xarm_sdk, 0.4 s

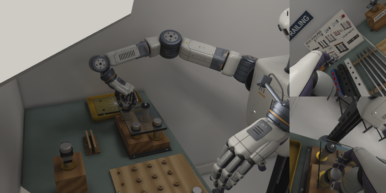R 553 -368 925, 0 0 -100, -90 43 0, 27, tips 15 25 124, 24 67 125, 6 67 125, -10 40 63, -21 39 57. L 460 306 1135, 0 0 -100, -100 0 0, 96, tips 15 12 123, 21 -106 124, 4 -106 125, -13 -107 122, -28 -104 102. Base. Camera 798 692 1596, -26 -83 -50, -96 30 0
right.set_servo_cartesian([552.7, -367.8, 924.8, -179.9, 0.0, -115.2])
right.set_gripper_position(239)
right.move_thumb(14.7, 25.3, 124.3)
right.move_index(24.0, 67.3, 125.3)
right.move_middle(6.0, 67.2, 124.8)
right.move_ring(-9.7, 40.1, 63.2)
right.move_little(-20.9, 39.2, 57.0)
left.set_servo_cartesian([460.3, 306.4, 1134.6, 180.0, -0.1, -90.0])
left.set_gripper_position(850)
left.move_thumb(15.1, 12.0, 123.1)
left.move_index(21.1, -105.7, 124.2)
left.move_middle(4.0, -106.2, 125.3)
left.move_ring(-12.5, -106.9, 121.5)
left.move_little(-28.1, -104.4, 102.2)
base.move(0.0, 0.0, 0.0)

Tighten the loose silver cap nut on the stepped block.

right.set_servo_cartesian([551.4, -367.5, 924.7, -180.0, -0.1, -170.4])
right.set_gripper_position(108)
right.move_thumb(17.0, 42.3, 119.3)
right.move_index(22.7, 57.4, 123.3)
right.move_middle(5.9, 58.3, 122.1)
right.move_ring(-9.7, 40.1, 59.7)
right.move_little(-20.7, 39.3, 53.5)
left.set_servo_cartesian([459.6, 305.6, 1135.2, 180.0, -0.1, -90.0])
base.move(0.0, 0.1, 0.0)
